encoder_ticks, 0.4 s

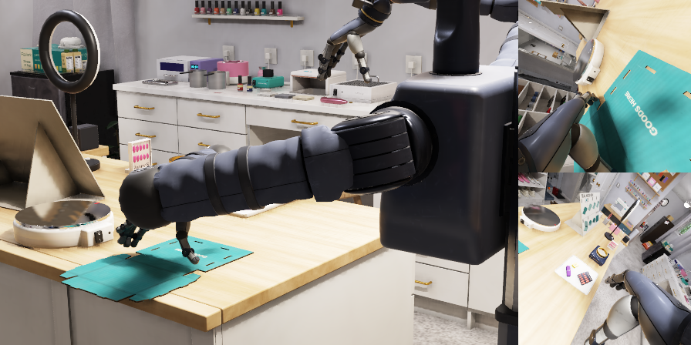R joints -2 118 22 108 106 -65 29, 481 -376 313, 0 0 -100, 100 0 0, 96, tips 15 -12 123, 21 106 124, 4 106 125, -13 107 122, -28 104 102. L joints 75 29 -88 102 35 -92 65, 576 131 13, 1 34 -94, -100 1 -1, 96, tips 15 36 106, 21 -130 107, 4 -130 108, -13 -131 104, -31 -125 83. Torso joints 672. Base. Camera -500 1237 538, 59 -78 -23, -80 -60 -2
2023,3395,2301,3275,3255,1310,2379,96,15,-12,123,21,106,124,4,106,125,-13,107,122,-28,104,102,2907,2382,1046,3209,2444,997,2793,96,15,36,106,21,-130,107,4,-130,108,-13,-131,104,-31,-125,83,672,0,0,2048

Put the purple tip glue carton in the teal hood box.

2023,3395,2300,3275,3255,1310,2379,96,15,-12,123,21,106,124,4,106,125,-13,107,122,-28,104,102,2903,2382,1045,3208,2438,1000,2796,96,15,36,106,21,-130,107,4,-130,108,-13,-131,104,-31,-126,83,672,0,0,2048
